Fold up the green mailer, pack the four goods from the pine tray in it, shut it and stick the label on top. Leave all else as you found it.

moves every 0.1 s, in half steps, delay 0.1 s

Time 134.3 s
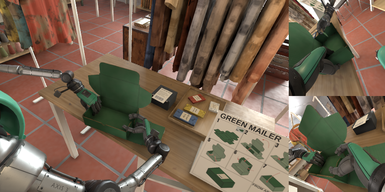C542 R491658382409518537536495593051t520514624i523582625m508580625r491540565l479539558e479617285 L441671404502600499406502535004t516457622i521438624m504438624r488438620l473436609e338603402

Li500512496m500506498r500503499
hold
hold
L502504498501500504500t501483492i499508497m500504498
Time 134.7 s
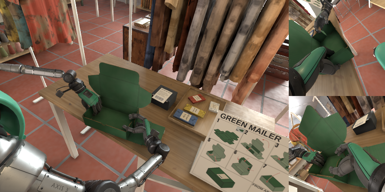C542 R491658382409518537536495593052t520514624i523582625m508580625r491540565l479539558e479617285 L441671404497600501406497535004t516457622i521439624m504438624r488438620l473436609e341602403

L504506497504500507500t501487495i499506498m500503499r500502499
L504506497504500509500t500490496i499504499m500502499
L502506500504500511500t500491497i500502500m500501500r500501500
L502508500502500512500t500492497i500501500
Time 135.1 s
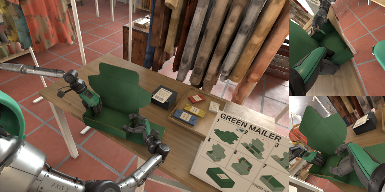C542 R491658382409518537536495593052t520514624i523582625m508580625r491540565l479539558e479617285 L441671404493600503407493535005t515459623i521439624m504438624r488439620l473436609e342602403

L502510500502500510500t500491497i500503499l500499500
Lt500491497i500502499
hold
Lt500492497i500501500
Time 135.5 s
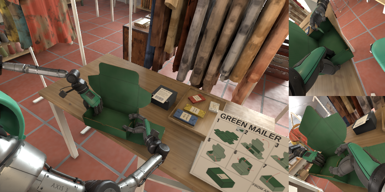C542 R491658382409518537536495593052t520514624i523582625m508580625r491540565l479539558e479617285 L441671404488599505407487535006t515459623i521438624m504438624r488439620l473435609e345601403

L500508500500500502500
Ll500499501
Lt501489496i500503499
L502512500501500504500t502478490i500509497m500504498r500502499l500501500
L504514499501500506500t503471486i500513496m500507498r500503499
L504514497501500506500m500506498l500502500
L505516497501498506500t503471485i499511496
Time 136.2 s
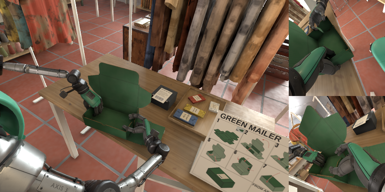C542 R491658382409518537536495593052t520514624i523582625m508580625r491540565l479539558e479617285 L442671404486599505407485534004t516459623i521440623m504439623r488440620l473435609e346601403

L505520497501498506500i499510496
L505522497501500506500t504469483i499511495r500500501l500502500
L506524499501500506500t504468483i499511496
L508524498501500506500
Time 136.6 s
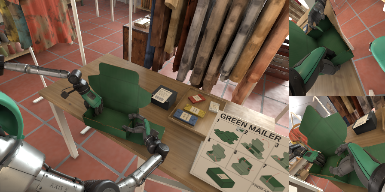C542 R491658382409518536536495593052t519514624i523582625m507581625r491540565l479539558e479617285 L442672404483598506407482533004t515460623i521441623m504441623r488440620l473437609e348600403

L505524497r500502500l500502500
hold
hold
L500518498497500496500t502483493i500505498m500502499l500499500
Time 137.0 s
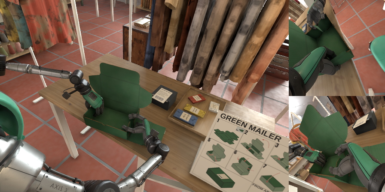C542 R491658382409518536536495593053t519514624i523582625m507581625r491540565l479539558e479617285 L443672404482598507408480533004t515460623i521442623m504441623r488441621l473439609e350600402

L498514498494500491500t500501500i500501500m500501500r500499500e480504502
L498508498493500487500i500499500m500499500l500498500
L496504499493500487500t500501500i500498500m500498500r500498500l500498500
L496496499493500485500t500500499i500497500m500497500r500497500l500497500
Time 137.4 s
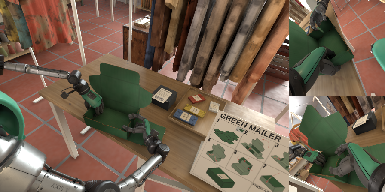C542 R491658382409518536536495593053t520513624i523582625m508580625r491540565l479539558e479617285 L443672403489599504407488533007t515463624i521442623m504441623r488440621l473438609e346601403

L494490501495500487500t501501499i500497500m500497500r500496500l500497500
L496472501496500491500t501511500i500490501m500491501r500493500l500492500
L498452502497500495500t501513501i500488502m500489502r500493500l499493500
L500436502t500509501i500488502m500489502
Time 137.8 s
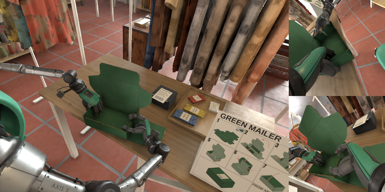C542 R491658382409518537536495593053t520513624i523582625m508580625r491540565l479539558e479617285 L443670403498600501406497533014t515465623i521437623m504436623r488436621l473435609e341602403

L499430504i500494501m500493501r500498500
L493444507500500500500i500499500m500496501
L489462515i500503500m500500501r500501500
L484482520i500502500m500501500
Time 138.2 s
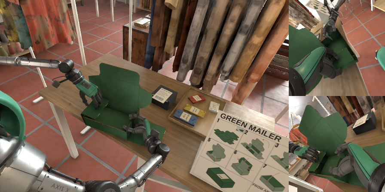C542 R491658382409518536536496593053t520513624i523582625m508580625r491540565l479539558e479617285 L442655404500600501406500533038t515476625i521424625m504423625r488429621l473428609e337597406

L482492522i500505500m500506500
L489496515i500505500m500506499
Lm500506500
Lt500490498i500504499m500502499
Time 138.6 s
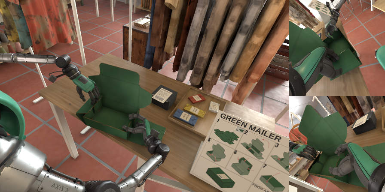C542 R491658382409518536536496593053t520513624i523582625m508580625r491540565l479539558e479617285 L438652407500600500406500533033t515476625i521429625m504428626r488430621l473428609e334596407

Lt499500500i500501500m500501500
Lt500502500
hold
Li500499500m500501500
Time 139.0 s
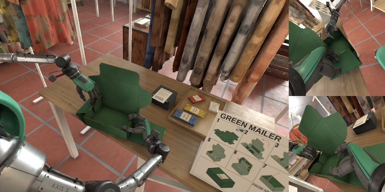C542 R491658382409518536536496593053t520513624i523582625m508580625r491540565l479539558e479617285 L438652407500600500406500533028t515474624i521432625m504430625r488430621l473428609e334596407

Rt495505500i500495500m499497501l500500501
Rt496513499i500492500m499494500r499500499l500500499
R498512502t496520497i500489499m499491499r499500497l500500498
Rt496517497m499493498r500500497
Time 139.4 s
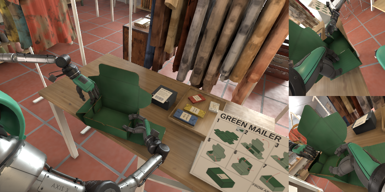C542 R491658382409518536536496593044t521517624i523577625m507576625r490540564l479539558e479617285 L438652408500600500406500533030t515476624i521431625m504431625r488430621l473428609e334596407

R498510500t495505499i500498499m499498499r500500497l501501498
R498510500t495496501i500503501m499503501r500500497l501501498
R498512500t494492501i500504500m499505501l501501498
Rt494492501i500504500m499505501r500501497l500500498
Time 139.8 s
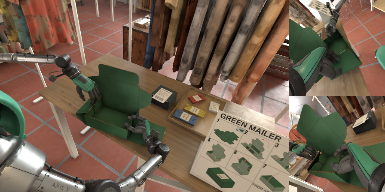C542 R491659382409518536536496593027t521529623i523572625m507571624r490540561l479540555e478617285 L438652408500600500406500533030t515476624i521431625m504431625r488430621l473428609e334596407

R500514500t494492501i500503500m499505501r500501499l500501499
Rt493493501m499506501r500501500
Rt493494500i500502500r500500502l500500502
Rt493495500i500501500r500500503l500499502 L502502502
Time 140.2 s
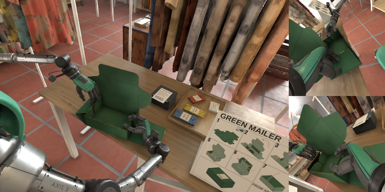C542 R491659382409518536536496593036t522523624i523576625m507571624r490541559l479541553e478617286 L438652407500600500406500533030t515476624i521431625m504431625r488430621l473428609e334596407

Rt493495500l500499503
Ri500501500m499506501r500500502
Rr500499502
Rl501499501
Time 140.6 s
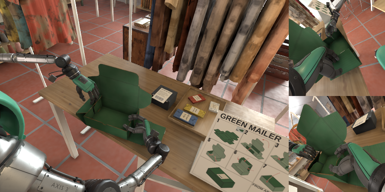C542 R491659382409518536536496593040t523519624i523577625m507572624r490541562l478540557e478617286 L438652407500600500406500533030t515476624i521431625m504431625r488430621l473428609e334596407

Rr500500502 L502502502498500498500t500503500i500496500m500497500r500497500l500496500
Rl500500501 L496504503496498491500t500509500i501489500m500491500r500491500l500491500
Rt492497500l500500501 L492508502494496483500t500513500i501484500m500487500r500487500l501490500
L490510502492496481500i500485500
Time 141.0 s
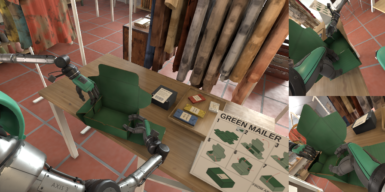C542 R491659382409518536536496593041t523519624i524578625m507572624r490540564l479539558e478617286 L438652407501600499406502533033t515477624i521429625m504429625r488429621l473426609e332596406

L490508502492496479500i500489500l500495500
L490508502492496479500
L490510500492496479500i500503500l499498500e465510487
L490510500492496479500i500506500
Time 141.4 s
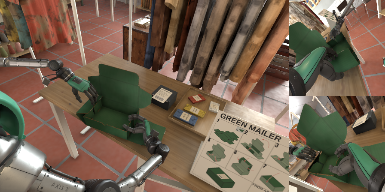C542 R491659382409518536536496593042t523518624i524578625m507572624r490541565l479539558e478617286 L436653407519598494406520529060t515489624i521411625m504417625r488417621l473415609e324600403

L490510502492496479500t500497500i500503500m500503500r500503500l500502500
L494510501492496479500i500505500l500503500
L498510500492496479500t500495500i500502500m500501500
L505512497491496477500t501487499i500507500m500503500
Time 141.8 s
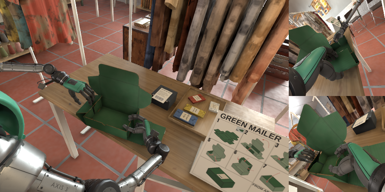C542 R491659382409518536536496593042t523518624i524578625m507572624r490541565l479539558e478617286 L434655407534593489410536525055t515487624i521416625m504419625r488419621l473417609e317604399

L515512495493496475500t499500500i500501500m500501500
L519512494493496477500t500503500i500501500
L521514494494496481500t500507501m500499500
L523510493496498493500t500504500
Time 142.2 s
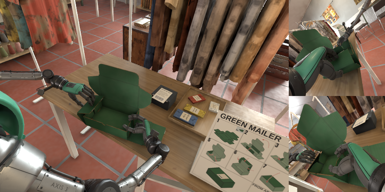C542 R491659382409518536536496593042t523518624i524578625m507572624r490541565l479539558e478617286 L436657405551585486417553519049t515484624i521420625m504421625r488420621l473418609e316611392

L523506493501500504500t500501500
L524502495502502512500
L524504495503502514500
L522506496505502513500t500498500
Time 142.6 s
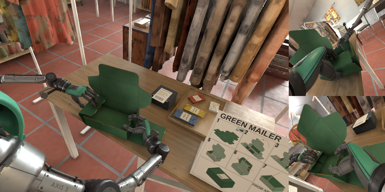C542 R491659382409518536536496593042t523518624i524578625m507572624r490541565l479539558e478617286 L441658404551585486417553519053t515488624i521420625m504420625r488420621l473418609e320613392

L520506496505502513500
L518508496503502514500
L516508499503502514500t500499500i500503500m500503500r500502500l500502500e522482520
L512510500505502515500t500492500m500502500r500506500l500505500e523478522
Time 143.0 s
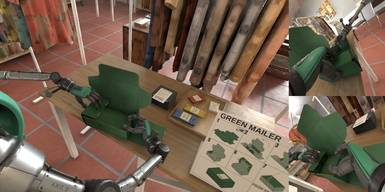C542 R491659382409518536536496593042t523518624i524578625m507572624r490541565l479539558e478617286 L444659402542590487413544522052t515487624i521420625m504420625r488420621l473418609e325609397

L510512500506502517500i500503500
L506512501506502519500t501491499i500503499m500502499r500504500l500504500
L507512503506504521500t501490499i500504500m500503500r500503500l500503500
L505512503506504521500t501490499i500504500m500504500l500503500
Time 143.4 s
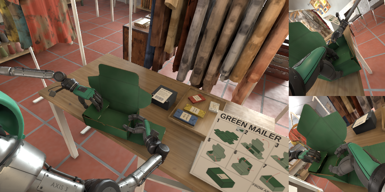C542 R491659382409518536536496593042t523518624i524578625m507573624r490541565l479539558e478617286 L445661402530595490408531525046t515483624i521424625m504422625r488425621l473423609e330605401

L505510503506502519500t500490499i500505500m500504500r500503500l500503500
L503510504506502519500t500489498i500506499m500505499r500503500l500503500
L501512504506504517500t499489498i499506499m500506499r500501500l500503500
L501514504504502511500t499492499i499504500m500505500
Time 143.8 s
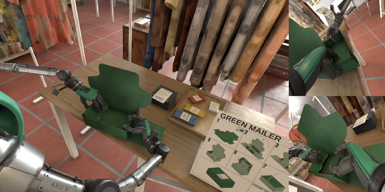C542 R491659382409518536536495593042t523518624i524578625m507573624r490541565l479539558e478617286 L445663402516599495405516528039t516480624i521427625m504424625r488428621l473427609e335601403

L499514504t498495499i500502500m500504500
L497512505499500504500m500503500
hold
L499514504t500494499
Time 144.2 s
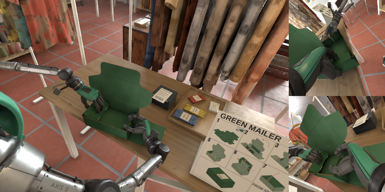C542 R491659382409518536536495593042t523518624i524578625m507574624r490541565l479539558e478617286 L445663402512599496405513530039t516479624i521427625m504424625r488428621l473429609e337600404

hold
L501514504499500506500
L503514504502500508500
L505514505502500510500
L503514505502500510500
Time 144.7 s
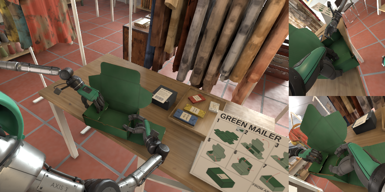C542 R491659382409518536536495593043t523518624i524578625m507574624r490541565l479539558e478617286 L446663402511599497405511530039t516480624i521428625m504425624r488428621l473429609e338600404

L501516506502500512500
L499518506502502512500
L496520509503504514500
L490524510506504517500
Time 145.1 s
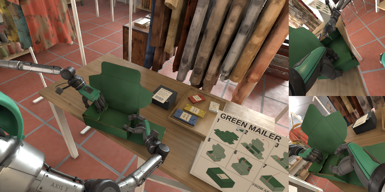C542 R491659382409518536536495593043t523518624i524578625m507574625r490541565l479539558e478617286 L446663402506600498405506531039t517481624i521428625m504426624r488428621l473429609e340599405

L488530511506502517500
L488536511503502516500
L488542511503502514500
L486548511
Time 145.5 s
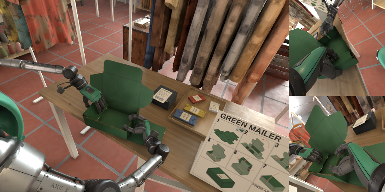C542 R491658382409518537536495593043t523518624i524578625m507575625r490541565l479539558e478617286 L446663403500600501406499533037t517478624i521426625m504425624r488428621l473429609e343598405

L487548509502500510500
L495534505502500508500t499498500i499504500m500503501l500501500
Lt500497500i500504500m500503500l500502500
Lt500496500i500504500m500503500l500503500
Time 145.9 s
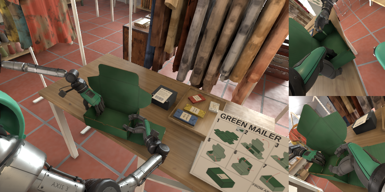C542 R491659382409518536536495593043t523517624i524578625m508573624r490541565l479539558e478617286 L443670404494600502406494534030t516473623i521429625m504428625r488428621l473429609e344600404

Lt500494499i500505499m500504499l500503500
Lt500494499i500506499m500504500l500503500
R502502502500500500500 Lt500494499i500506499m500504500r500501500l500503500
Lt500494499i500506499m500504500
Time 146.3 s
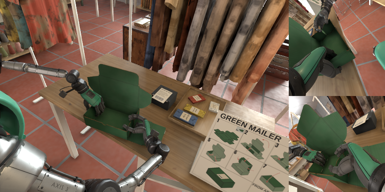C542 R491659382409518536536495593043t523517624i524578625m508574624r490541565l479539558e478617286 L444671404493600503406493534022t516468623i521432625m504431625r488428621l473432609e345599404

R500504502 Lt500493498i500507499m500504499l499503500
Lt500492498i500507499m500504499r500501500
Lt501491497i499507498m500504499r500501500l500503500
Lt501490497i499507498m500504499r500501500
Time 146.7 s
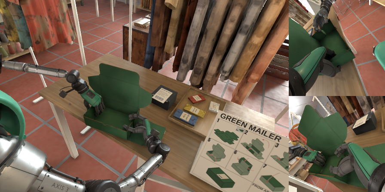C542 R492658382409518537536495593044t520517624i524578625m507575625r490541565l479539558e479617285 L443671404493600503406493534012t516464622i521437625m504436624r488429621l472436609e345599404

Lt501489496i499507498m500504499r500502500l500502500
Lt501488496i500507498l500502500
Lt501487495i500507498
Lt501486495i500508498m500503499r500502500
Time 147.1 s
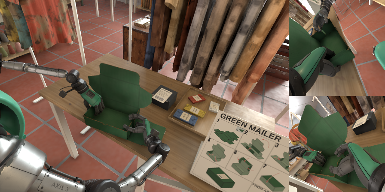C542 R492658382409518536536495593044t520517624i524578625m507575625r490541565l479539558e479617285 L443671404493600503406493534008t516462622i520440624m504439624r488431621l473438609e345599404

Lt502485494m500504499l500501500
Lt502484494i500509497m500505499r500502500
Lt502483493i500510496r500502500l500502500
R500508500 Lt502482492i499511496m501505498r500502500
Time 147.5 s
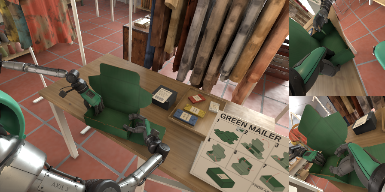C542 R492658382409518536536495593045t520517624i524578625m507575625r490541565l479539558e479617285 L443671404493600503406493534005t516460622i521440624m504440624r488433621l473440609e345599404

R498514498500500502500 Lt502481492i499512496m501506498r500502500
R498518498 Lt502480491r500502499
R498518498498500502500 L504500499498500498500t503479491i500513496m500507498r500503499l500501500
Lt503477490i500514495m500508497l500502500
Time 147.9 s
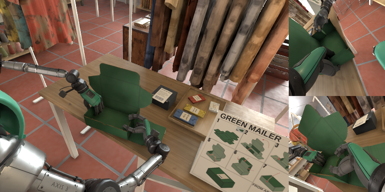C542 R491658382409517537536495593044t521517624i524578625m507575625r490541565l479539558e478617286 L443671404493600503406493534005t516460622i521441625m504440624r488436621l473441610e345599404

L504500499500500500500t503476489i499515494l500503499
Lt503474488i499516494m500509497r500501500
Lt503473487i499517493m501509496r500501500
Lt504472486r500501500
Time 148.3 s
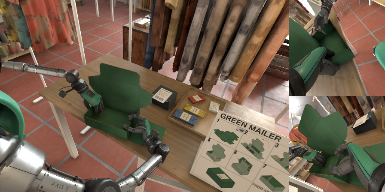C542 R491658382409517537536495593044t522517624i524578625m508576625r490541565l479539558e478617286 L443671404494600502406493534004t516460622i521441625m504441625r488439620l472442609e344600404

L504500499498500498500
L504500499497500496500
L502500500497500495500
L502498500498500492500
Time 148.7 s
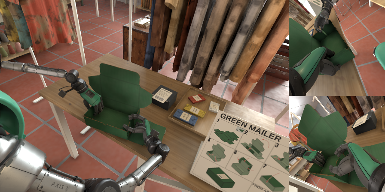C542 R491658382409517536536495593044t522517624i524578625m508576625r490541565l479539558e478617286 L443671404496600501406495534004t516460622i522442625m505441625r488439620l472442609e344600404

L502498500498498490500
L502498500496498491500
L502498500496500491500
L502498502496500489500m500510495r500501500l502503499
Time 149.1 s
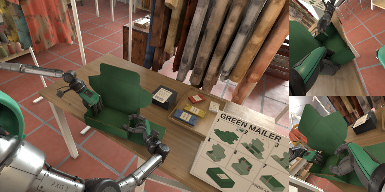C542 R491658382409517537536495593044t522517624i524578625m508576625r490541565l479539558e478617286 L443670404501600500406501534004t516460622i522442625m505441625r488439620l472441609e341601403

L502500502496500489500
L502500500496500489500
L502498500496498489500
L502498500496498491500i498517493r500502500l501503499
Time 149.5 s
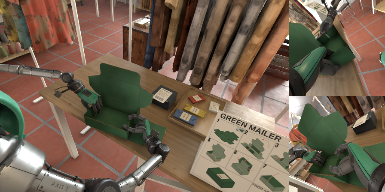C542 R491658382409517536536495593044t522517624i524578625m508576625r490541565l479539558e478617286 L443670404510599496407511534003t516459622i522442625m504441625r488439620l473440609e338603402

L502498502496498491500
L502498502496500489500
L502498502496500489500
L503500504496498489500
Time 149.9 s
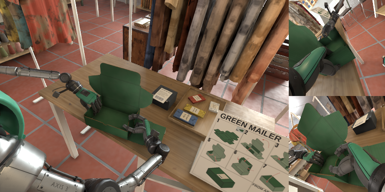C542 R491658382409517536536495593045t522517624i524578625m508576625r490541565l479539558e478617286 L443670404517598493408518534003t516459622i520441625m504441625r488439621l473439610e335605401

L503498504496498489500
L502498502498498488500i500518492r500503499l501504499
hold
hold
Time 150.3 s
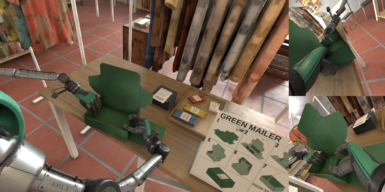C542 R491658382409517536536495593045t522517624i524578625m508576625r490541565l479539558e478617286 L443670404523597492409524534003t516459622i522442625m504441625r487440621l473438610e333607400

L504498501497496496500
hold
hold
L506500501503496504500
L508500498504496511500
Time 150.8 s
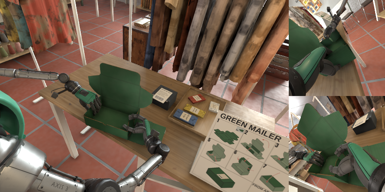C542 R491658382409517536536495593045t522517624i524578625m508576625r490541565l479539558e478617286 L443670404522597492409523534003t517459622i523442625m504441625r487440621l474438609e333607400

L510500498505496515500
L509504496506498517500
L509504496508498519500
L511504496508498519500
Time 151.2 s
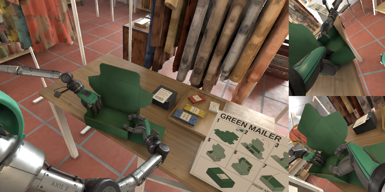C542 R491658382409517536536495593045t522517624i524578625m508576625r490541565l479539558e478617286 L443670404509600496406510534003t516460622i523442625m504441625r487440621l474440609e337604402

L511506494506498517500
L509506496506498517500l499501500e528484507
L507508496505500513500
L507510496502500512500
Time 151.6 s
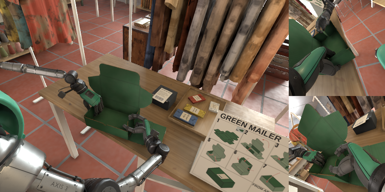C542 R491658382409517536536495593045t522517624i524578625m508576625r490541565l479539558e478617286 L444671404497600501406496533004t516461623i523443625m504442624r487441620l473442609e343600403

L505514497502500510500
L505516497504500509500i497515493r501501500l500501500
L505520497504500509500
L505522497502500508500
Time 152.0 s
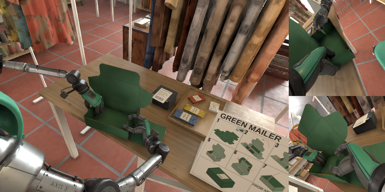C542 R491658382409518536536496593045t522517624i524578625m508577625r490541565l479539558e478617286 L444671403491599504406490533004t516462623i521444624m504443624r488442620l473442609e346599404

L504520499501500506500
Lt504469484i500515494m500506498r500501500l500501500
hold
hold
